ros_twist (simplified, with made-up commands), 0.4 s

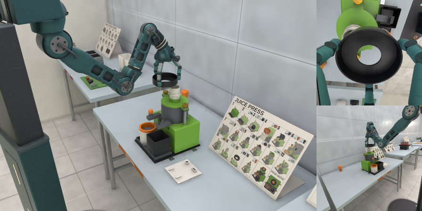R 535 -117 370, 0 1 -100, -78 63 0, 117, tips 0 -67 153, 57 33 153, -58 34 154. Base. Camera -357 -945 860, 63 62 -46, 69 -72 -2

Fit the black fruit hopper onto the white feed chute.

twist: {linear: {x: 0.000, y: 0.000, z: 0.000}, angular: {x: 0.00, y: 0.00, z: 0.00}}
gripper: {position: 0.102}
thumb: {thumb_x: 0.000, thumb_y: 0.000, thumb_z: 0.000}
index: {index_x: 0.000, index_y: 0.000, index_z: 0.000}
middle: {middle_x: 0.000, middle_y: 0.000, middle_z: 0.000}
cmd_vel: {linear: {x: 0.002, y: 0.000}, angular: {z: -0.003}}
